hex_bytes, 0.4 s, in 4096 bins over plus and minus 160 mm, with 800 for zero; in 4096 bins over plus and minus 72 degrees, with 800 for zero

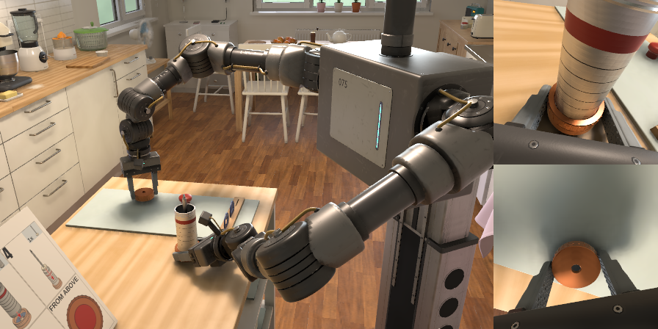R -332 663 1289, 0 100 0, -92 0 -40, 59. L -164 680 1001, -71 42 56, 62 0 79, 65. Base. Camera 696, -1 41 91, 100 2 0

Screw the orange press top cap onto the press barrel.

AF67475AA7F97FE6B181C8008008008008008007F5800800800
